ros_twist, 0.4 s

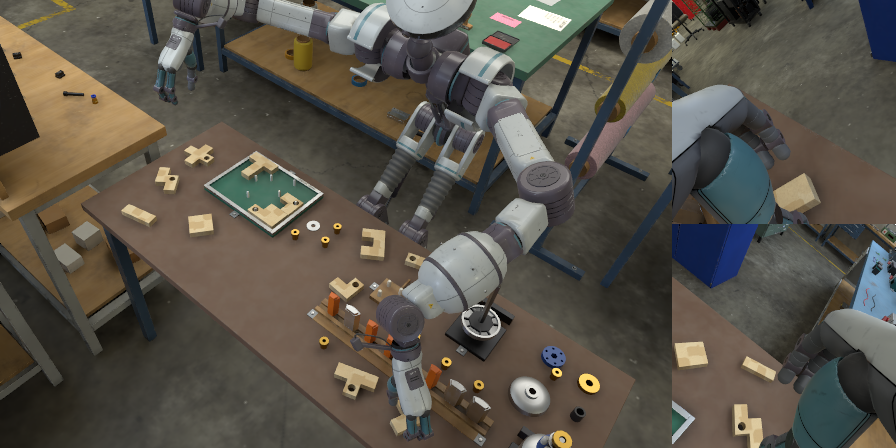R 668 -457 318, 0 0 -100, 99 16 0, 60, tips 21 18 153, 30 98 155, 6 98 155. L 915 544 58, 0 0 -100, -43 -90 0, 60, tips 21 -18 153, 30 -98 154, 6 -98 154. Base. Camera 1453 704 1243, -55 -40 -73, -64 77 6

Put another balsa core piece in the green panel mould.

right_twist: {linear: {x: 0.000, y: 0.000, z: 0.000}, angular: {x: 0.00, y: 0.00, z: 0.00}}
right_gripper: {position: 0.060}
right_thumb: {thumb_x: 0.000, thumb_y: 0.000, thumb_z: 0.000}
right_index: {index_x: 0.000, index_y: 0.000, index_z: 0.000}
right_middle: {middle_x: 0.000, middle_y: 0.000, middle_z: 0.000}
left_twist: {linear: {x: -0.001, y: 0.004, z: -0.046}, angular: {x: 0.00, y: 0.00, z: 0.02}}
left_gripper: {position: 0.047}
left_thumb: {thumb_x: -0.001, thumb_y: -0.017, thumb_z: 0.000}
left_index: {index_x: 0.000, index_y: 0.016, index_z: 0.000}
left_middle: {middle_x: 0.000, middle_y: 0.017, middle_z: 0.000}
cmd_vel: {linear: {x: 0.000, y: 0.000}, angular: {z: 0.000}}
